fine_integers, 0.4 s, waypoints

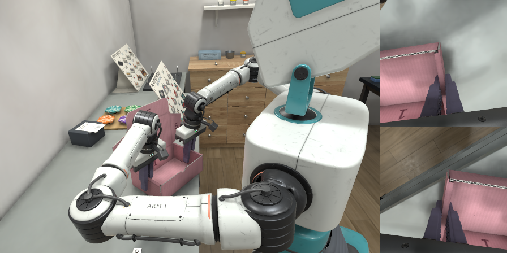R 468 -110 28, 18 0 -98, 10 100 2, 9. L 490 108 44, 17 1 -99, 10 100 2, 8. Base. Camera -24 554 625, 51 -72 -48, -83 -56 -4
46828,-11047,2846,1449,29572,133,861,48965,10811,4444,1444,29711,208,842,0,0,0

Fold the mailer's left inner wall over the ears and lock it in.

46700,-11141,2446,1450,29649,-99,0,48989,10703,3750,1451,29676,-164,771,0,2,3
